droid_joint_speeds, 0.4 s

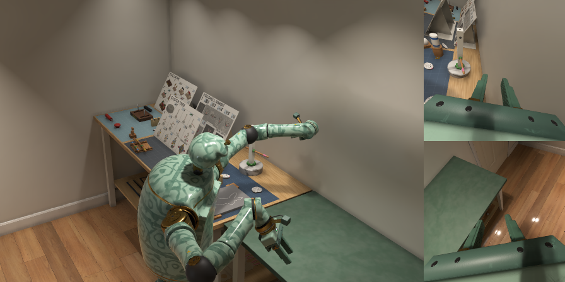R joints 122 64 -83 132 113 -108 104, 486 -254 312, 61 -1 -79, -2 -100 -1, 46. L joints 123 70 -104 69 89 -144 -20, 439 732 333, -32 83 -46, 89 43 16, 30. Torso joints 250. Base. Camera 529 -1589 1368, -20 88 -43, 97 23 0

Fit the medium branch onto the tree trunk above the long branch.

[0.02, -0.01, 0.00, 0.01, 0.02, -0.02, 0.03, 0.58, 0.00, 0.01, 0.00, -0.01, -0.02, 0.03, -0.03, 0.73, 0.000, -0.015, 0.012, 0.054]
